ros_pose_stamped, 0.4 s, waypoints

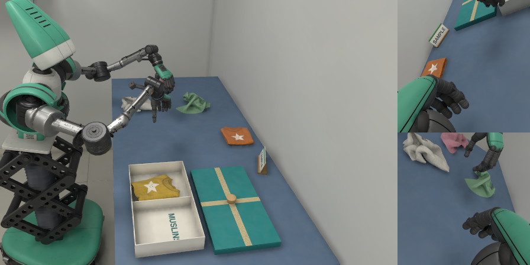R 542 -29 204, 0 0 -100, 30 95 0, 91, tips 15 -6 124, 21 100 126, 4 100 125, -12 101 121, -28 100 105. L 576 267 184, -1 0 -100, -64 76 1, 44, tips 15 -17 124, 21 -76 125, 4 -76 125, -13 -76 122, -28 -79 109. Base. Camera 490 -1462 990, 15 84 -52, 99 -13 7
right_pose: {position: {x: 0.5418, y: -0.0294, z: 0.2035}, orientation: {x: 0.154, y: 0.988, z: 0.001, w: 0.002}}
right_gripper: {position: 0.0912}
right_thumb: {thumb_x: 0.0148, thumb_y: -0.0063, thumb_z: 0.1243}
right_index: {index_x: 0.0211, index_y: 0.0999, index_z: 0.1257}
right_middle: {middle_x: 0.0040, middle_y: 0.1001, middle_z: 0.1251}
right_ring: {ring_x: -0.0123, ring_y: 0.1011, ring_z: 0.1213}
right_little: {little_x: -0.0281, little_y: 0.1003, little_z: 0.1045}
left_pose: {position: {x: 0.5760, y: 0.2671, z: 0.1838}, orientation: {x: 0.343, y: -0.939, z: -0.002, w: 0.003}}
left_gripper: {position: 0.0438}
left_thumb: {thumb_x: 0.0152, thumb_y: -0.0174, thumb_z: 0.1242}
left_index: {index_x: 0.0208, index_y: -0.0762, index_z: 0.1251}
left_middle: {middle_x: 0.0040, middle_y: -0.0762, middle_z: 0.1250}
left_ring: {ring_x: -0.0127, ring_y: -0.0764, ring_z: 0.1216}
left_little: {little_x: -0.0276, little_y: -0.0788, little_z: 0.1094}
base: {forward: 0.0000, left: 0.0000, turn_left: 0.000}

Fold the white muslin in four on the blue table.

right_pose: {position: {x: 0.5419, y: -0.0303, z: 0.2033}, orientation: {x: 0.152, y: 0.988, z: 0.000, w: 0.001}}
right_gripper: {position: 0.0908}
right_thumb: {thumb_x: 0.0145, thumb_y: -0.0053, thumb_z: 0.1247}
right_index: {index_x: 0.0210, index_y: 0.1001, index_z: 0.1257}
right_middle: {middle_x: 0.0041, middle_y: 0.0996, middle_z: 0.1252}
right_little: {little_x: -0.0279, little_y: 0.0999, little_z: 0.1042}
left_pose: {position: {x: 0.5748, y: 0.2665, z: 0.1840}, orientation: {x: 0.339, y: -0.941, z: -0.001, w: 0.002}}
left_gripper: {position: 0.0437}
left_thumb: {thumb_x: 0.0151, thumb_y: -0.0169, thumb_z: 0.1248}
left_index: {index_x: 0.0206, index_y: -0.0771, index_z: 0.1250}
left_middle: {middle_x: 0.0040, middle_y: -0.0763, middle_z: 0.1249}
left_ring: {ring_x: -0.0126, ring_y: -0.0759, ring_z: 0.1216}
left_little: {little_x: -0.0276, little_y: -0.0790, little_z: 0.1094}
base: {forward: -0.0010, left: 0.0920, turn_left: 0.039}
